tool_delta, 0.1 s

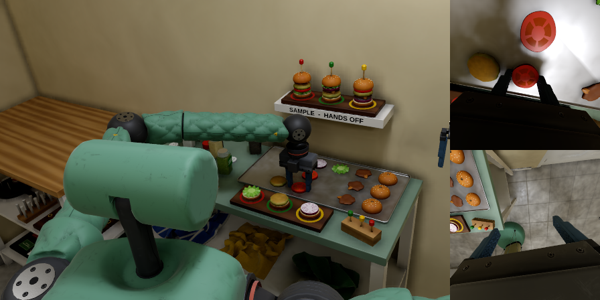R 503 581 825, 0 100 0, 89 0 -45, 110. L 144 799 1119, 0 100 0, 83 0 -56, 53. Camera 817, -6 49 87, 99 12 0

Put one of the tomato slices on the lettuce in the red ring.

R500500500 L500501501500500500497
